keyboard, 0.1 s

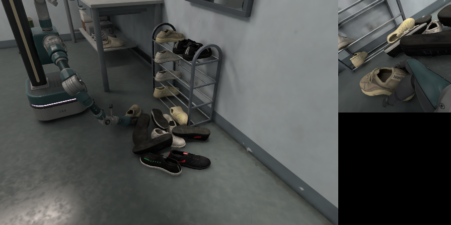R -280 1014 1403, 17 45 87, 98 3 -21, 96, tips 16 -10 124, 21 103 125, 4 104 125, -13 106 121, -28 105 101. Base. Camera 1057, 1 57 82, 100 -2 0

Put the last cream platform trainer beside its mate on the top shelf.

> x40 thumb 2 11 0 index 0 -8 2 middle 0 -2 1 ring -1 -3 1 little -2 -1 1
